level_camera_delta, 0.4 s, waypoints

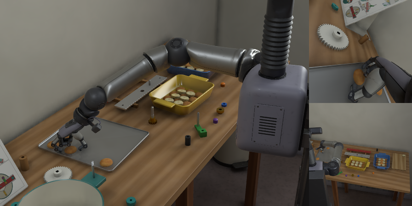R -292 819 1147, 0 100 0, -99 0 -11, 33, tips 13 8 91, 13 70 92, 6 36 62, -8 34 55. Base. Camera 822, -1 49 87, 100 3 0

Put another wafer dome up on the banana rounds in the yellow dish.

R500503500500500500492t500506499i500495499m500500500r500500500 B500500500
